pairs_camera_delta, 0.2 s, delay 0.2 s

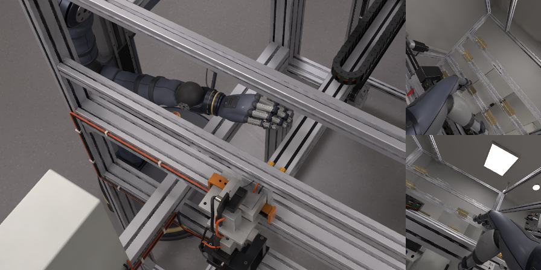R 177 -36 1470, 83 48 28, 41 -19 -89, 96, tips 15 -10 123, 21 103 125, 4 105 125, -13 105 122, -28 103 103. L 400 -386 1505, 32 84 -44, -95 28 -16, 96, tips 15 12 123, 21 -106 124, 4 -106 125, -13 -107 122, -28 -104 102. Camera 2327, -7 -53 -85

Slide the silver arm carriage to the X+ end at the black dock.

R: position x=+10 y=+4 z=-1 rotation rx=+2.8 ry=-2.9 rz=-1.6 thumb thumb_x=+0 thumb_y=+1 thumb_z=+0 index index_x=+0 index_y=+1 index_z=-1 middle middle_x=+0 middle_y=+0 middle_z=+0 little little_x=+0 little_y=+0 little_z=+0 | L: position x=+0 y=+1 z=-1
